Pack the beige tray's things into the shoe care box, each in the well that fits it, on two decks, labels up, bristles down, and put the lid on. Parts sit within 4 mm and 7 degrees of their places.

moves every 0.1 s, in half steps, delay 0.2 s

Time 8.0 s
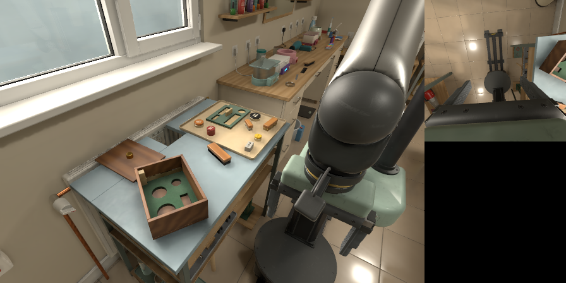C537 R541588301500600500418500557110e590500371

hold
B504500500
B514500500
B528500500
B541500500
B551500500
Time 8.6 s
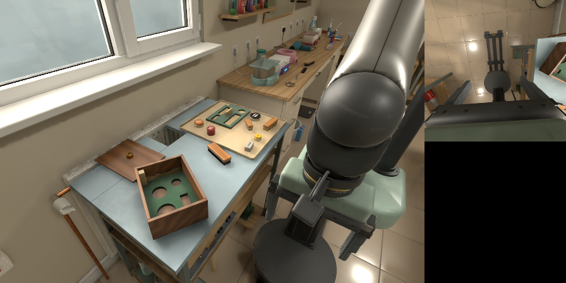C537 R536588295500600500418500557110e586500366

B558500500
B560499500
B558499499
B554500499
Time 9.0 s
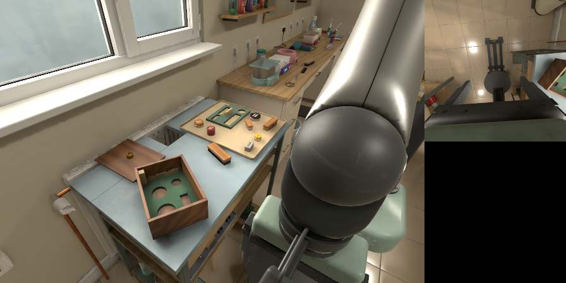C537 R523588276500600500418500557110e572500346

B546500500
B535500500
B522500500
hold
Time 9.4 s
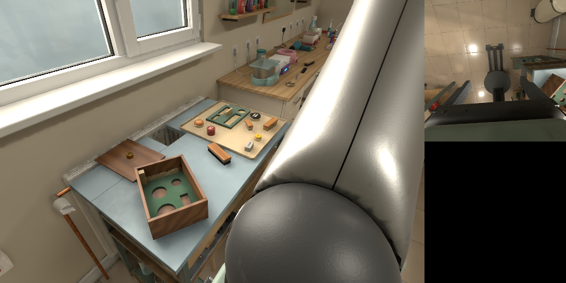C537 R511588259500600500418500557110e560500329

hold
hold
hold
hold
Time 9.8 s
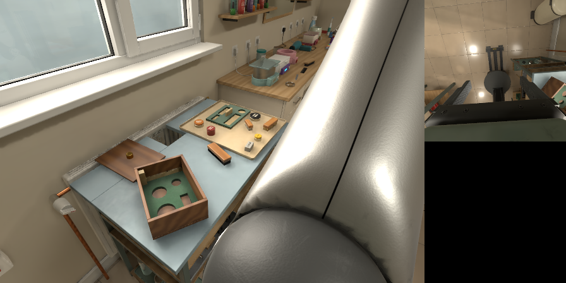C537 R510588258500600500418500557110e559500327

hold
R491504520500504500460
R481510544500510500460
R473514569500516500475
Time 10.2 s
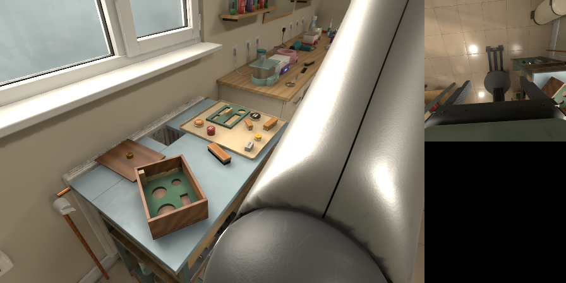C537 R509589261500600500419500559078e560499328

R470520586500520500500
R468522596500520500500
R470522597500520500500
R473524600500522500500
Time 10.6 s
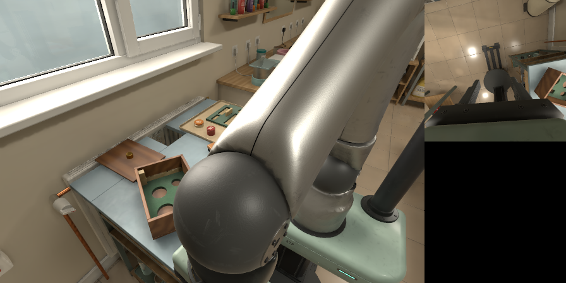C537 R503593277500600500427500568068e563498335

R474524602500522500500
R477524602501522501500
R482524602503522500500
R485524602501522499500
